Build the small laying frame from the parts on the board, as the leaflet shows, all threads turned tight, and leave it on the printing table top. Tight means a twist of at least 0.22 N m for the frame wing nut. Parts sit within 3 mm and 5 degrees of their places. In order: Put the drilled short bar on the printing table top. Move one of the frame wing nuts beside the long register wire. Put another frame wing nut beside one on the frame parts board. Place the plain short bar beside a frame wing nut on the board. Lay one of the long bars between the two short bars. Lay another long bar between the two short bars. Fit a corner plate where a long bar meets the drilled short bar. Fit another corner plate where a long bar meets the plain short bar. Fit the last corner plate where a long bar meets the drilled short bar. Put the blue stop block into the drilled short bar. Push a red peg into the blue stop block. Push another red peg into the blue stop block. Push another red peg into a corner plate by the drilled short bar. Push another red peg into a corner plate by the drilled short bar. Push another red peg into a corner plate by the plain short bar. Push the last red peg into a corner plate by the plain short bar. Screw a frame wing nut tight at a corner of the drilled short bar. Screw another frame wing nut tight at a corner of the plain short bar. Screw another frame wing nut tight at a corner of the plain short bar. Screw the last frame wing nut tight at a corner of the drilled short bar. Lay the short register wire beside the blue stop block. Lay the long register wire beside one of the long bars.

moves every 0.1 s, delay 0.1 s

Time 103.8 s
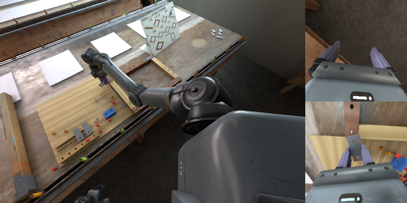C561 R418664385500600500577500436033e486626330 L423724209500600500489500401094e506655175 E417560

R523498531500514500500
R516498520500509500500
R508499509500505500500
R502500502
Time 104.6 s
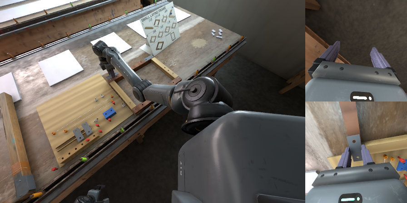C561 R426665395500600499566500424033e490626335 L423724209500600500489500401094e506655175 E417560

R500515500
R500511500
R500508501
R500506501500500500510
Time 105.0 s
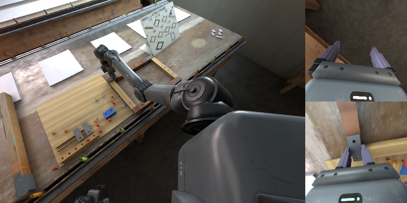C561 R426671395500600500565500424033e491627335 L423724209500600500489500401094e506655175 E417560

R500503500500500500509
hold
hold
hold
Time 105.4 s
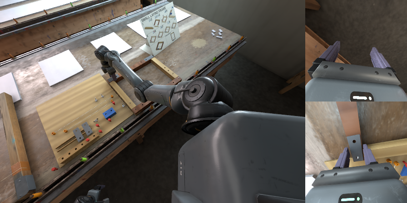C561 R426671395500600500565500424042e491627335 L423725209500600500489500401094e506655175 E417560

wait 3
R500499500 L500498500
R500495500e501496499 L500494500e500495500
R500489500e501489499 L500489500e500488500
R499482500e500482500 L500483500e500482500
